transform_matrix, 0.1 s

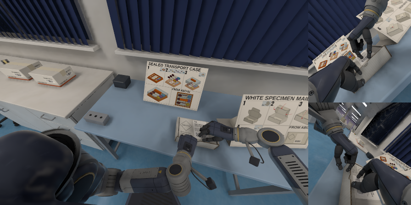R 416 -131 89, 6 42 -91, 12 90 42, 7, tips 23 28 127, 16 56 125, 6 43 74, -10 40 66, -21 39 59. L 368 -78 57, 43 -7 -90, -89 15 -44, 5, tips 15 -32 124, 15 -61 126, 7 -43 74, -10 -40 66, -21 -39 60. Base. Head 19 46. Camera 108 25 598, 65 23 -72, 33 -94 0
right matrix: -0.990 0.124 0.062 0.416 0.138 0.898 0.418 -0.131 -0.004 0.423 -0.906 0.089; gripper: 0.007; thumb: 0.023 0.028 0.127; index: 0.016 0.056 0.125; middle: 0.006 0.043 0.074; ring: -0.010 0.040 0.066; little: -0.021 0.039 0.059
left matrix: -0.164 -0.886 0.433 0.368 -0.986 0.146 -0.074 -0.078 0.003 -0.439 -0.898 0.057; gripper: 0.005; thumb: 0.015 -0.032 0.124; index: 0.015 -0.061 0.126; middle: 0.007 -0.043 0.074; ring: -0.010 -0.040 0.066; little: -0.021 -0.039 0.060
base: 0.000 0.000 0.000
head: 0.334 0.809

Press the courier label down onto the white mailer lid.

right matrix: -0.991 0.124 0.059 0.416 0.137 0.897 0.420 -0.131 -0.001 0.424 -0.906 0.097; thumb: 0.021 0.029 0.126; little: -0.021 0.039 0.060
left matrix: -0.164 -0.886 0.433 0.361 -0.986 0.147 -0.075 -0.079 0.003 -0.439 -0.898 0.059; thumb: 0.014 -0.032 0.124; index: 0.015 -0.062 0.126; middle: 0.007 -0.043 0.073
